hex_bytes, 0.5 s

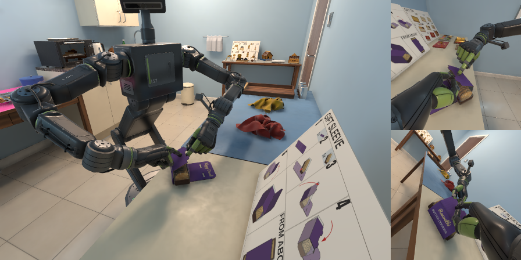R -92 399 511, 47 87 13, 66 -45 61, 0, tips 33 78 94, 30 111 121, 5 40 64, -10 37 59, -22 37 55. L -34 401 624, -65 76 -3, -2 2 100, 0, tips 32 -78 95, 28 -108 122, 6 -40 64, -10 -38 59, -22 -38 55. Base. Camera 1232, -1 45 89, 100 2 0

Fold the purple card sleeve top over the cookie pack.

81E7D0860800800800FFF8008008007F97E38038008008008008008008008008006C48886007A55277B1FFF8008008008147D77F4800800800800800800800800800800800800
